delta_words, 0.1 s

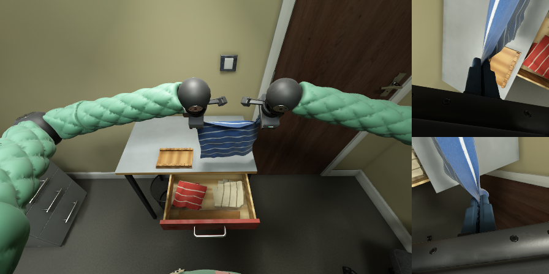R 207 432 496, 0 87 49, 0 -49 87, 2. L -32 429 496, 0 87 50, 0 50 -87, 2. Base. Head 0 46. Camera 1515, 0 72 69, 100 0 0

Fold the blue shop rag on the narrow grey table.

R left 1 down 26 near 8 tipnear 1 close 2 L left 1 down 11 near 2 tipnear 2 close 2 B500500500
